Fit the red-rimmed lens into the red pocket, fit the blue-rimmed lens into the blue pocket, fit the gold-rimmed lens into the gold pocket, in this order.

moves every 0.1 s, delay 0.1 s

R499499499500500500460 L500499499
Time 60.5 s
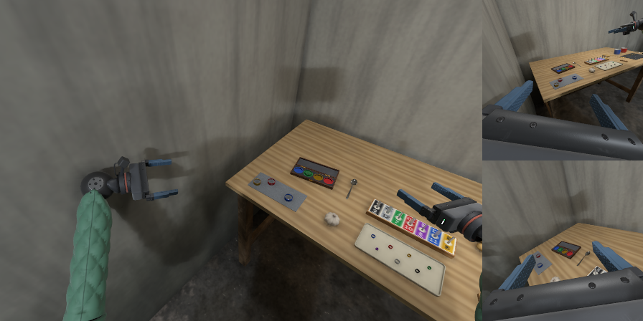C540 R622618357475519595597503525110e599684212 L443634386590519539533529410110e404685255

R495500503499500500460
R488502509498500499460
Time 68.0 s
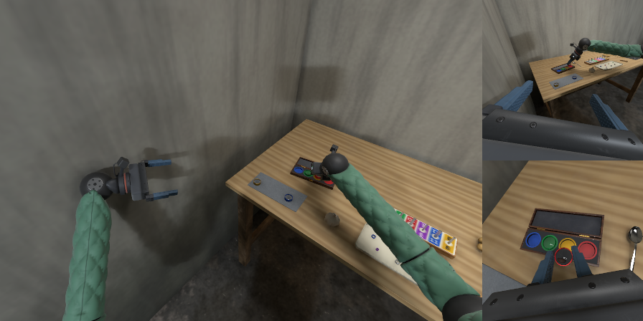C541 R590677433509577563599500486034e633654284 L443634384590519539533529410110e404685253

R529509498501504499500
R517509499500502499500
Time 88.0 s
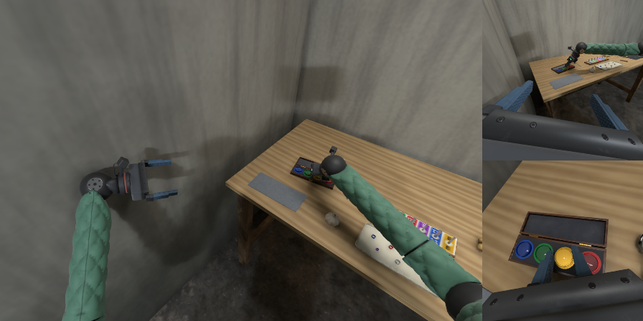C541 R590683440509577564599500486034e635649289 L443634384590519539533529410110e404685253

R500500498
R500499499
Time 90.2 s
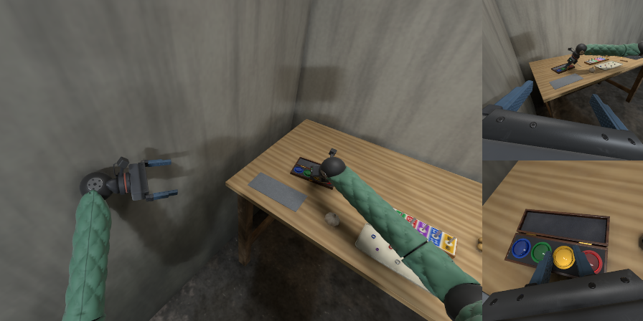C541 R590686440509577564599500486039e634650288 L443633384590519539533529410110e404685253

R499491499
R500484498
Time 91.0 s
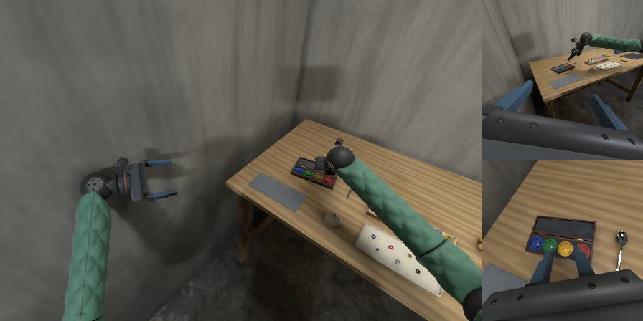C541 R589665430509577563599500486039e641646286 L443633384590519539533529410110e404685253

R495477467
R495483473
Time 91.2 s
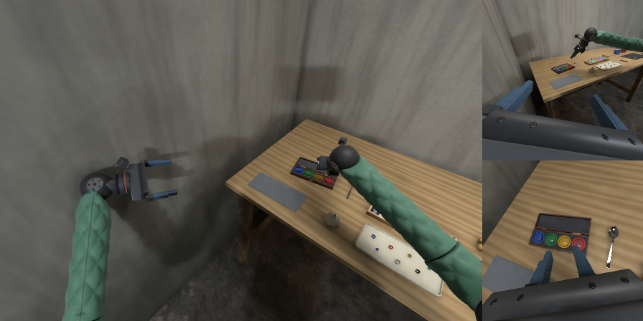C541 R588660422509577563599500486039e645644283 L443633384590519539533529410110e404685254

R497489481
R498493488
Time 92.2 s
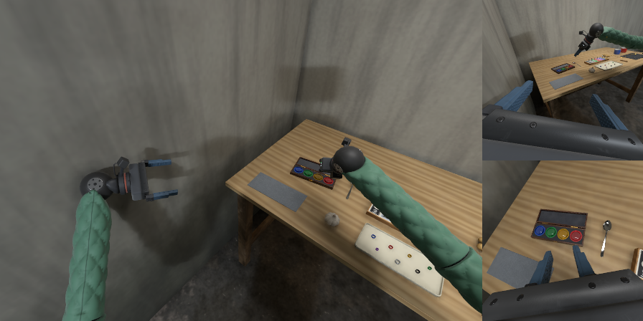C541 R587656416509578563599500486039e648643278 L443633385590519539533529410110e404685254

hold
hold
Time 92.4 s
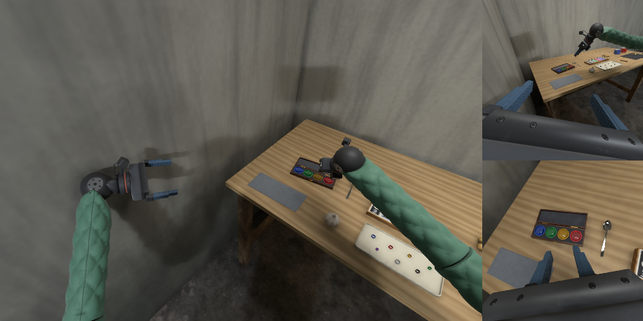C541 R587656416509578563599500486039e648643278 L443633385590519539533529410110e404685254

done
